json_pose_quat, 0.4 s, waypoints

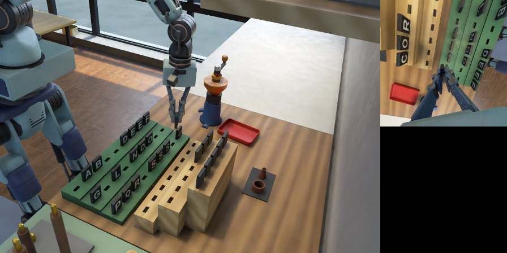R 518 133 157, -1 0 -100, -89 -46 1, 8. Base. Camera 868 -623 714, -30 76 -58, 91 42 7
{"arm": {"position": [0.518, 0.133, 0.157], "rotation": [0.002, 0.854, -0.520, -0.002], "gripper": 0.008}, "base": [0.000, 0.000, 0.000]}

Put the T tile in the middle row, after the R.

{"arm": {"position": [0.561, 0.087, 0.225], "rotation": [0.000, 0.994, -0.113, -0.005], "gripper": 0.000}}
